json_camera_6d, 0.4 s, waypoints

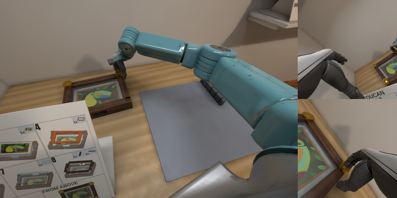R -140 -132 622, -1 65 76, -58 -62 53, 50, tips 15 14 124, 24 80 126, 6 80 125. L -298 -74 33, -15 42 89, 44 84 -32, 96, tips 15 12 123, 21 -106 124, 4 -106 125. Base. Head -28 49. Camera 459, 0 -66 -75
{"right": {"position": [-0.140, -0.132, 0.622], "rotation": [-0.812, 0.440, -0.385, -0.584, -0.616, 0.528], "gripper": 0.050, "thumb": [0.015, 0.014, 0.124], "index": [0.024, 0.080, 0.126], "middle": [0.006, 0.080, 0.125]}, "left": {"position": [-0.298, -0.074, 0.033], "rotation": [0.885, -0.349, 0.309, 0.443, 0.837, -0.322], "gripper": 0.096, "thumb": [0.015, 0.012, 0.123], "index": [0.021, -0.106, 0.124], "middle": [0.004, -0.106, 0.125]}, "base": [0.000, 0.000, 0.000], "head": [-0.487, 0.855]}

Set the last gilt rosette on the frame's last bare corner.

{"right": {"position": [-0.140, -0.149, 0.603], "rotation": [-0.811, 0.435, -0.392, -0.585, -0.608, 0.536], "gripper": 0.050, "thumb": [0.016, 0.015, 0.124], "index": [0.024, 0.079, 0.126], "middle": [0.007, 0.080, 0.125]}, "left": {"position": [-0.297, -0.074, 0.032], "rotation": [0.885, -0.349, 0.310, 0.443, 0.837, -0.321], "gripper": 0.096, "thumb": [0.015, 0.012, 0.123], "index": [0.021, -0.106, 0.124], "middle": [0.004, -0.106, 0.125]}, "base": [0.000, 0.000, 0.000], "head": [-0.487, 0.855]}
